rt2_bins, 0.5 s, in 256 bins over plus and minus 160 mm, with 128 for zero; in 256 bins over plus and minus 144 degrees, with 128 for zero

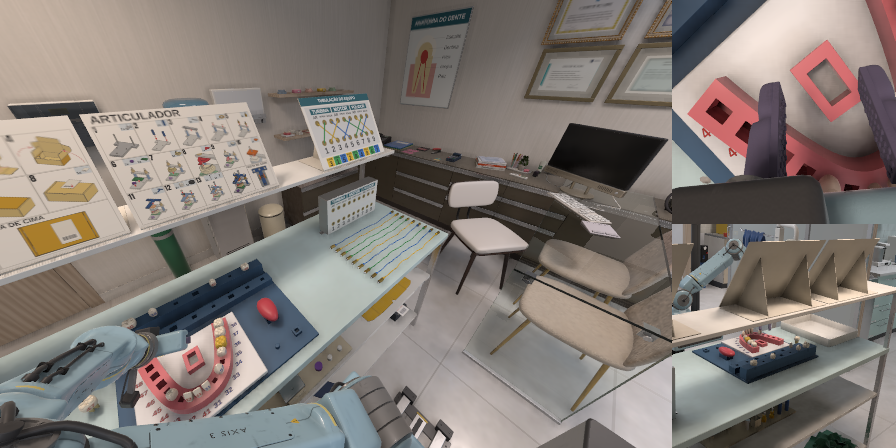R 521 234 119, 45 -31 -84, -48 -87 6, 40. Base. Camera 5 124 697, 61 -57 -56, -68 -73 0

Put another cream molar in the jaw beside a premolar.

0 206 172 122 132 134 141 76 128 128 128
